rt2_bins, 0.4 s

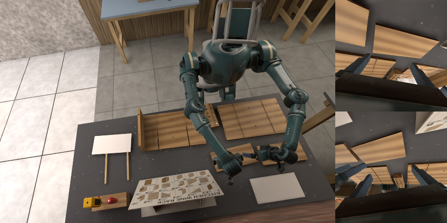R 556 -119 174, -40 19 -90, -2 -98 -20, 108. L 537 55 111, -38 -27 -89, 18 -96 22, 110. Base. Camera 747 -379 1105, -49 -1 -87, 13 99 -8

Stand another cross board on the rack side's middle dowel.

0 127 129 75 128 128 128 6 128 130 112 128 128 128 0 128 128 128
